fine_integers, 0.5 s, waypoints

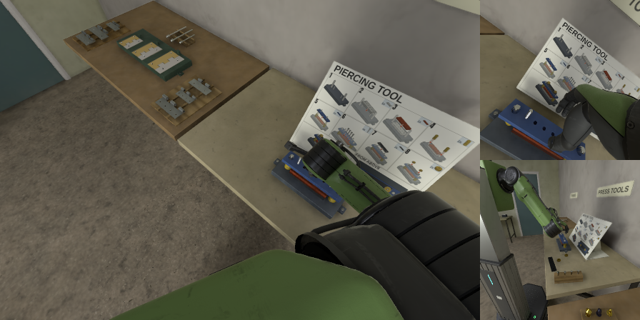R 332 -370 136, 1 -2 -100, 42 -91 2, 49, tips 15 15 125, 24 78 126, 6 78 126, -10 41 66. Base. Camera 113 -25 729, 48 -19 -86, -37 -93 0
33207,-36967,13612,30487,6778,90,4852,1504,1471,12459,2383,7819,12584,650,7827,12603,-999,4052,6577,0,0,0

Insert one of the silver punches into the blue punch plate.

33325,-37327,13893,30430,6603,12,2372,1507,2760,12457,2382,6580,12581,648,6599,12601,-1005,4098,6550,-5,0,2
